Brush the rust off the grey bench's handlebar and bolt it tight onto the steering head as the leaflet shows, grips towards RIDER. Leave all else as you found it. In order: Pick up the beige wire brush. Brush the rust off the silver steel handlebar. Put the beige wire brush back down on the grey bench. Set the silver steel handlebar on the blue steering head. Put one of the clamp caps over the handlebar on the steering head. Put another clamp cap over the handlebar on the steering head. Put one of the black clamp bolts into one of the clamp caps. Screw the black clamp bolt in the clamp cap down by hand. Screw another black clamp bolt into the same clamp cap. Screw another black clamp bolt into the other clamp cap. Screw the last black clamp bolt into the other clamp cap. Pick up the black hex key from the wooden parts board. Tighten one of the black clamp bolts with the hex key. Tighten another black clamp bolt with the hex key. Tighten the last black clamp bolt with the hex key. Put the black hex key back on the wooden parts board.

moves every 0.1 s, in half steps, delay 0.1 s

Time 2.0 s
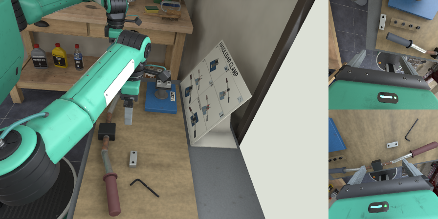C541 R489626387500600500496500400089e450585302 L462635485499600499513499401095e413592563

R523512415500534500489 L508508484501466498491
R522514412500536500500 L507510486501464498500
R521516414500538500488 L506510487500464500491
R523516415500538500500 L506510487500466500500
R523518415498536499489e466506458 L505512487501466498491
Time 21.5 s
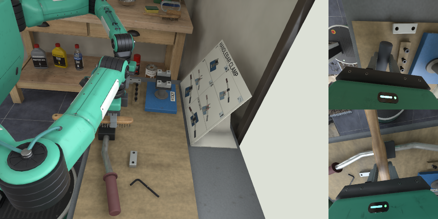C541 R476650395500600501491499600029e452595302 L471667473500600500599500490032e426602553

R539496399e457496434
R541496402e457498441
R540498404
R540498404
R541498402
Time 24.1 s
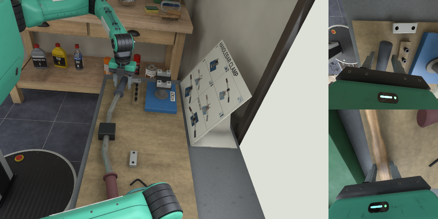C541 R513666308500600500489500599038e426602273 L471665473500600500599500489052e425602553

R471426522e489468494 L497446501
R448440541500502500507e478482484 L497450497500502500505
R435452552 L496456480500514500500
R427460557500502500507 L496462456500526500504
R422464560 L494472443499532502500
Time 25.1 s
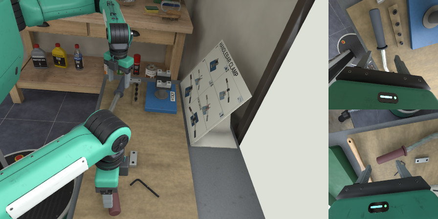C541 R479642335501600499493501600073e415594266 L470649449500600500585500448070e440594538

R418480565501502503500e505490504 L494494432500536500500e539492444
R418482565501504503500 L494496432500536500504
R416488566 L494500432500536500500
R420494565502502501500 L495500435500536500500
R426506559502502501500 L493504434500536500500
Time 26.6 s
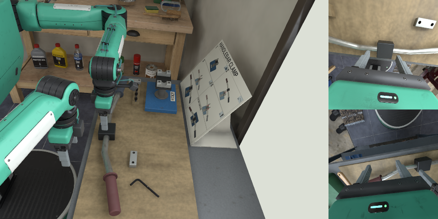C541 R450644359500600500495500600073e421593270 L467655404500600501483501401078e458598496

L497498501500608500500
L499496502502608501500
L497498501502608501500
L497498501502608501500e501502498
L499500502502600501500
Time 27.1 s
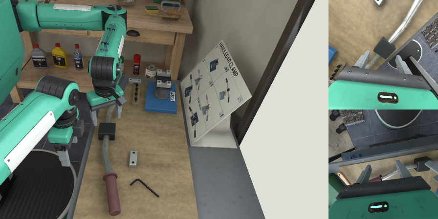C541 R450644359500600500495500600073e421594270 L466655404500600500407500463078e458598496

R497498501 L499510502500562500500
L497520501500522500500
L497514503
hold
hold
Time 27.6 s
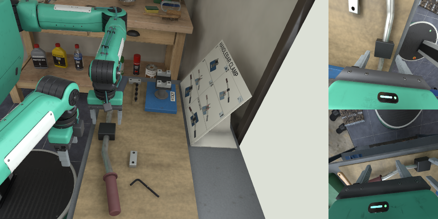C541 R450644359500600500495500600073e421593270 L466658404500600500400500491078e458600497

hold
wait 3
L500516494
L500534487499500502500e503514486
L500540489e501522490
L499538497e500524494
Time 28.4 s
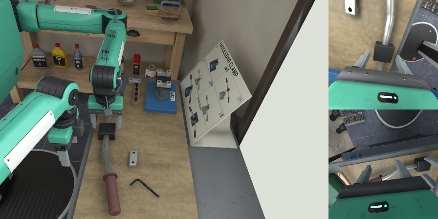C541 R450644358500600500495500600073e421593270 L467664402499600500400499490078e458602494

L497538501e499522502
Re501496503 L497534501
L499518502
L499504502
hold
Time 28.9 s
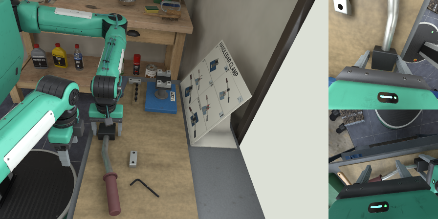C541 R450644359500600500495500600073e421592270 L467671402499600500400499490078e458606494

L497498501498500499460
L497498501498500499460
L497498501500500500460
L499498502500500500490
L499498502500500500490
L499498502501500498490
hold
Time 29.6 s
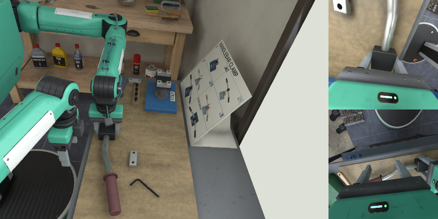C541 R450644359500600500495500600073e421592270 L467671402499600500400499490060e458606494

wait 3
L497474501
L497450501
L498434499
L501426504
L516428527
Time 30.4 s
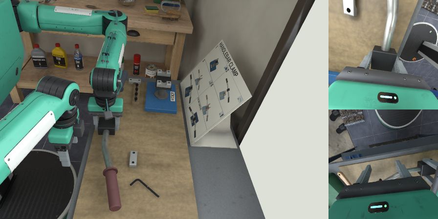C541 R450644358500600500495500600073e421592270 L467660402500600500400500490060e458600495

L533434552498502499500
L546442569
L552444575501500498500
L552448575501500498500e483472549
L553450578501502498500e480474550
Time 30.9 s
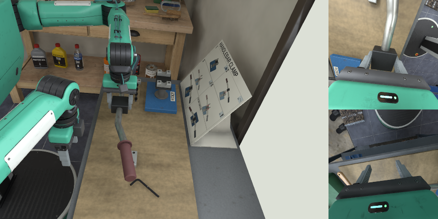C541 R450644359500600500495500600073e421593270 L480646419499600500400499493060e455593509

L555454580e482482547
R503498503 L555456580501500498500e480482544
R525500513 L556458581501500498500e482486538
R553502525 L555462580501500498500e484492533
R575504533 L557464579501500498500e482490532
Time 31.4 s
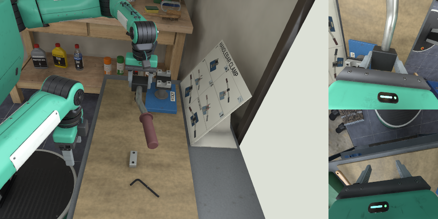C541 R456644361500600501495499600073e425592273 L496636441499600500400499497060e449590521

R587508537 L556470581501500498500e484488526
R590510540 L556472583501500498500e486488523
R588514539 L555476580501500498500e490492516
R589522537 L550490575501500498500e494500511
R585528536 L542506561e498506506
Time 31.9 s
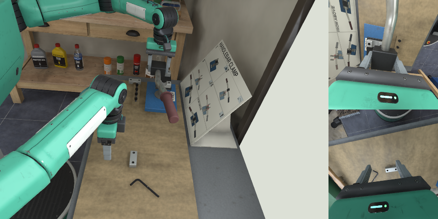C541 R481649371499600500496500600073e440593286 L512632462499600500400499499060e446588528

R572536529 L524514536
R557540524 L507510511
R531538513 L497500497501500496500
R508528503
R496514499
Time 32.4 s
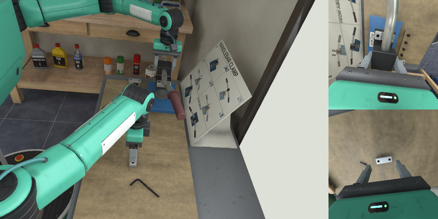C541 R494659376499600500495500600073e447598295 L515636467500600500400500499060e445589529

R496502499
hold
hold
hold
hold
L496492499
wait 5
L496490499
hold
hold
hold
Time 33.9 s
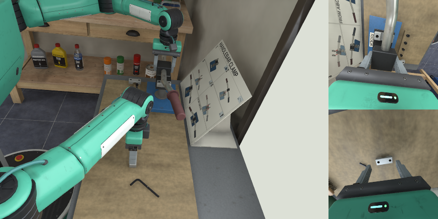C541 R494659376500600501495499600073e447598295 L515636467500600500400500499060e445589529

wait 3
L504500495
L510510491499502496500
L506514494
L501512498
L497512501
L497516501
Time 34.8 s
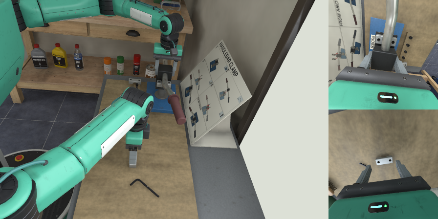C541 R494659376500600501495499600073e447598295 L517641466501600500400501499060e446592528

L497520501
L498520499
L498508499
hold
hold
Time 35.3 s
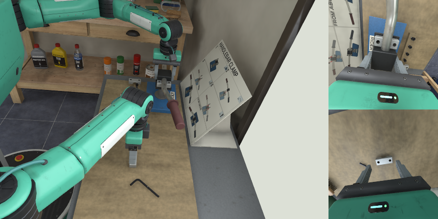C541 R494659376500600501495499600073e447598295 L517646466501600500400501499060e446595528

R501522504498502499500 L498502499500500500516
R504546508 L498496499
R502552505 L498462499501500498500
R499544502500500500460 L492430504e499462497
R496526499500500500460 L467434522501496498500
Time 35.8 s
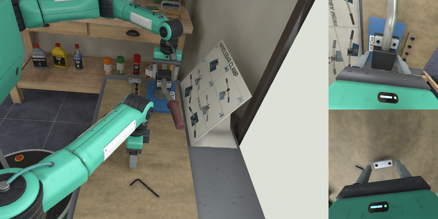C541 R495669377500600500496500600073e448603297 L517641466500600500400500499076e446591528

R496506499500500500460 L440462545500492500500
R497502501500500500490 L426494559499490502500
R497502501500500500490 L421518562499490502497
R497502501500500500490 L422536560499490502500
L425546557499490502500
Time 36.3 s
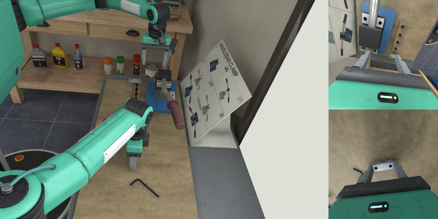C541 R494670377500600500496500600059e448604297 L500637479501600500400501492073e432592547

L428556553499488502500e440520557
L434560549499490502500e442520550
L449564537499492502500
L466564524
R498502499 L483552511502498501500
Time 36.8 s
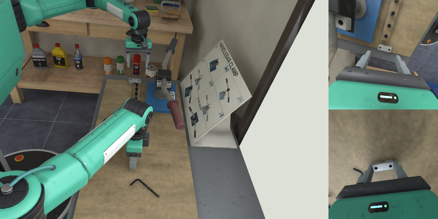C541 R494670377500600500496500600059e448604297 L484653492500600500401500483073e418599559

L495532502502498501500
L498514499
hold
L498498499
hold
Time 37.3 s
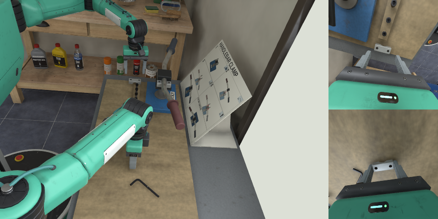C541 R494670377500600500496500600059e448604297 L483659493500600500402500482073e418601560

hold
hold
L501498498
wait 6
R498474499 L501532498498510499500
R499446502500498500500 L504564495498518499500
R504438518500486500500 L501564496500514500500
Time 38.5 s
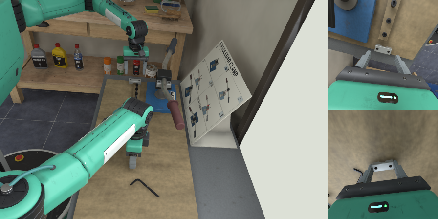C541 R495667377500600500496500600059e448602296 L484664492500600500401500487073e419604559

R508448537500474500500 L500546500500506500460
R513456547500468500500e528478546 L499524502500500500460
R514460551500466500500e527476550 L498506499501500498460
R515462554501466498500 L498502499501500498490e503500499
R514466556501466498500 L496502499500500500490e503500499
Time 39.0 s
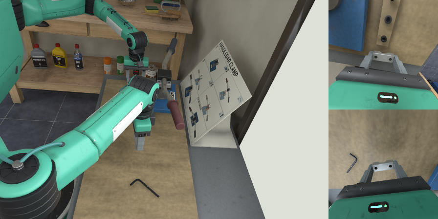C541 R498654388500600499470501596059e454596307 L484672492501600500400501491059e419606559

R516462557500464500500 L498502499500500500490e503502497
R514468556500466500500 Le503506497
R514466556502466501500
R514468556502466501500
R516468557501466498500
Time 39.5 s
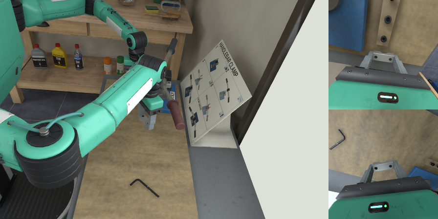C541 R502645404500600500441500581059e460591322 L484672492500600500400500491059e419606558

R516468558501466498500
R516470558500466500500
R516472558500466500500
R516474558501466498500
R516474558501464498500
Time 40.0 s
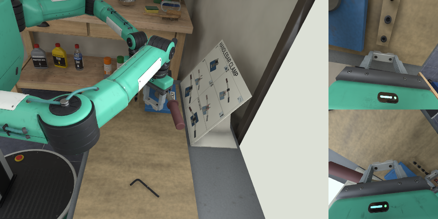C541 R507638420500600500418500558059e464588339 L484672492500600500400500491059e419606558

R516474558500466500500
R516476558500466500500
R515478560501466498500
R516480558501466498500
R518484559502466501500
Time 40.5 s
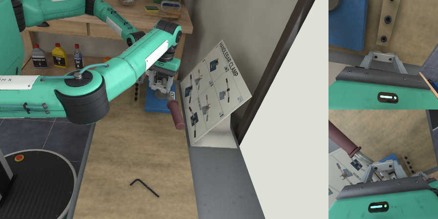C541 R512632437500600500404501528059e465585358 L484672492500600500400500491059e419606558

R517490561502466501500
R514500556501468498500
R511510546501474498500
R507518523501486498500
R502520507
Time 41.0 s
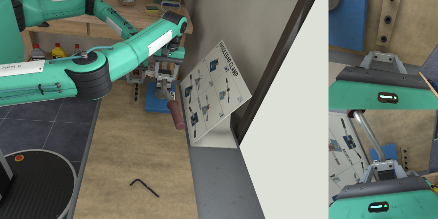C541 R516632452500600500400500500059e462586375 L484672492500600500400500491059e419605558

R499512497500498500500
hold
hold
hold
hold
R498498495
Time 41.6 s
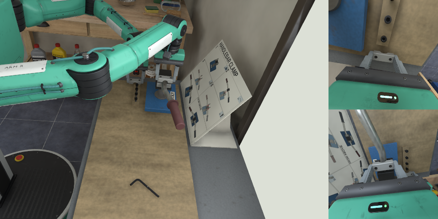C541 R517634452500600500400500498059e463587376 L484672492500600500400500491059e419605558

hold
R498498495
hold
hold
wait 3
R497490516500502500500
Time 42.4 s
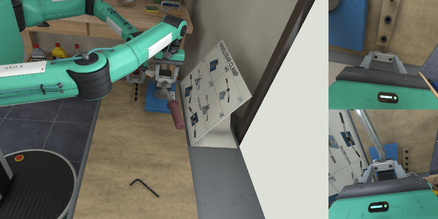C541 R517634452500600500400500498059e463587375 L484672492500600500400500491059e419605558

R496486530
R493500525
R497520508
R501526498
R498520499
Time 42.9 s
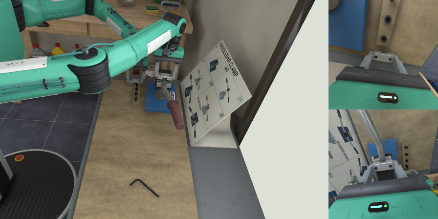C541 R516636456500600500400500499059e461589381 L484672492500600500400500491059e419605558

R497514501
R497512501
hold
R497502497
hold
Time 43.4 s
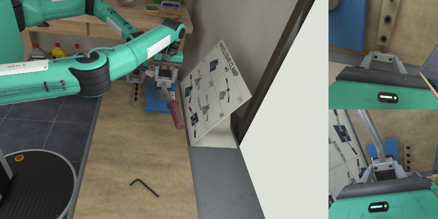C541 R516639457500600500400500499059e462590381 L484672492500600500400500492059e419605558

hold
R497502497500502500515
hold
hold
hold
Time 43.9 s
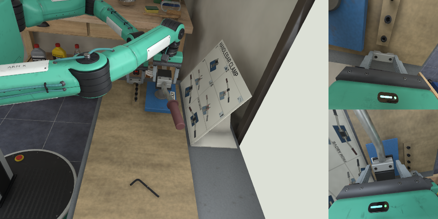C541 R516640457501600500400501500074e462590380 L484672492500600500400500491059e419606558

R498480499 L496486499
R499448497 L496460499
R493432477500494500493 L501430496
R488442438500486500500 L508416490500502500500
R489466405500480500492 L519412483e522466484
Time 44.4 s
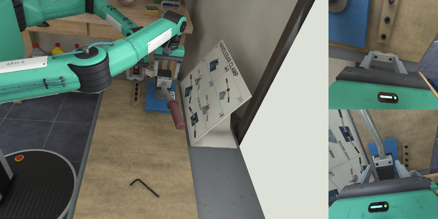C541 R516630454501600500400501497067e462584374 L484662492501600499400501492059e419601558

R488482390501476503500 L528410480502504501500
R486492389501476503492 L533412478
R485498391499476502500 L538420475500504500500
R484502388499476502492 L548422470e545464456
R484508387499476502500 L557430465501504498500
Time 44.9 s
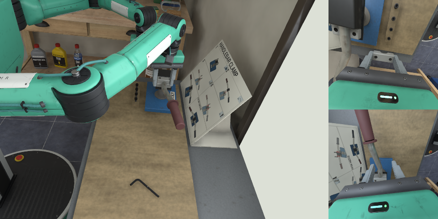C541 R513626425501600500403501475043e464584342 L494640486500600500400500495059e429592550

R485512385500476500492 L565442459
R486514389500476500500 L573458455500504500500
R486520389499474502493 L572482457
R484524393499476502500 L564508463501504498500
R484530395499476502500 L543524475
